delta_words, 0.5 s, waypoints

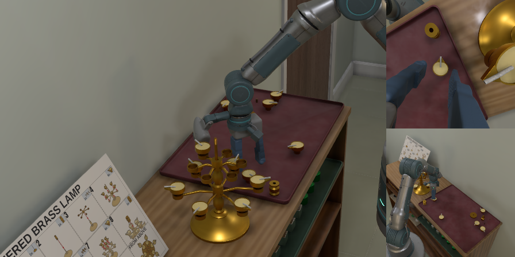R 70 1037 1519, 0 100 0, -93 0 -36, 51. Base. Camera 1961, -3 51 86, 100 6 0

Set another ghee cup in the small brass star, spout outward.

R right 5 down 46 away 5 cw 1 B500500500
